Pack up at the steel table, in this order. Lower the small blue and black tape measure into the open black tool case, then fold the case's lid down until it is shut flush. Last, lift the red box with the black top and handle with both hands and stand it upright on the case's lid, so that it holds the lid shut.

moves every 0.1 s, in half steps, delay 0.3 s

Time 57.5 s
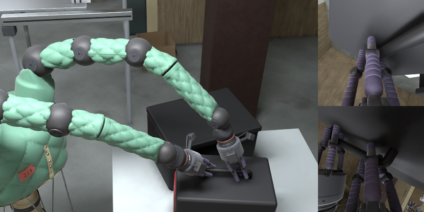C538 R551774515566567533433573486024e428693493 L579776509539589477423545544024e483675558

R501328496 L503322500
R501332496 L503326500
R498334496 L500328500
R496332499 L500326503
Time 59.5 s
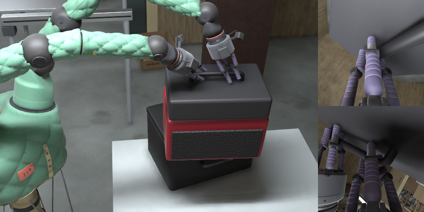C538 R541705564563567540436574478024e416654517 L570707561542588480419547535024e457631590

R471482584500494497500 L475478595501490499500
R472482580500494497500 L476478591500490497500
R474482575 L477478584
R475484571501496496500 L480480581503492497500
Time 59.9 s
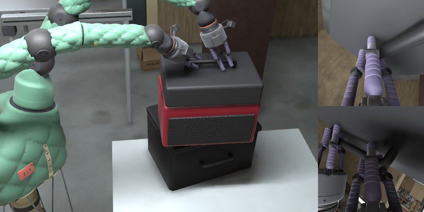C538 R538705582562566543437574476024e416655525 L566707580543588482417547532024e452629596

R474488565501496496500 L479484575503492497500
R475494558500496497500 L480490568503492497500
R477504547500496497500 L484500555501492499500
R481510534 L486506541
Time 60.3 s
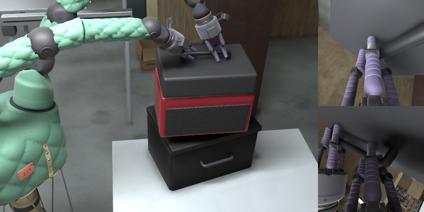C538 R535705595560566545438574474024e416659533 L563707595544588483417547529024e450628600

R484506518 L490502523
R488496505
L493480502
hold
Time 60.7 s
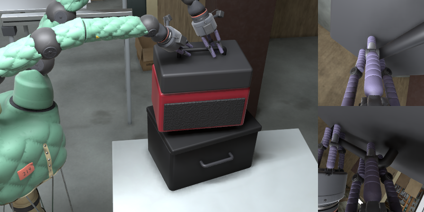C538 R533709604559566546439574473024e416662537 L561711605544588484416547527024e449629603

hold
R489492498 L493486502
R489502498 L494496500
R490510496 L494506500
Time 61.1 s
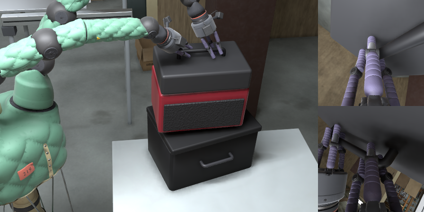C538 R533709604559566546439574473024e416662537 L561711605544588484416547527024e449629603

R488512495 L493508499
R488510495 L493506499
R487508497 L492504501
R487500497 L492496501
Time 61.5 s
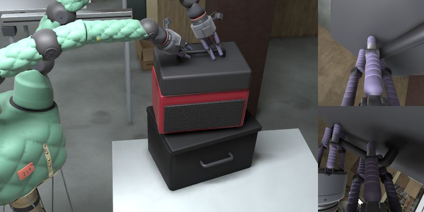C538 R533712605560566546439575473024e416663537 L562714605545588484416547527024e450630603

hold
hold
hold
R490498496500502500528 L496498496501498501528
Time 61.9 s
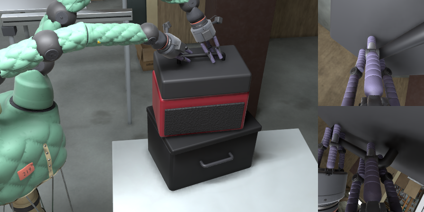C538 R533715605560565546440575472024e416664537 L562717605546588484416548527024e451630603

hold
R490496496
hold
R489506498499500504500
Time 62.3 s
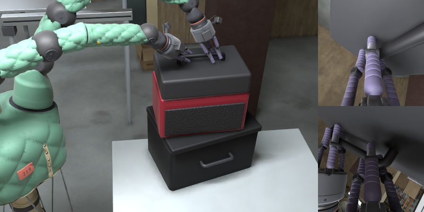C538 R533716605561565546440575472024e417664537 L562717605546587484417549527024e451631603

hold
hold
hold
R487494494 L490492502
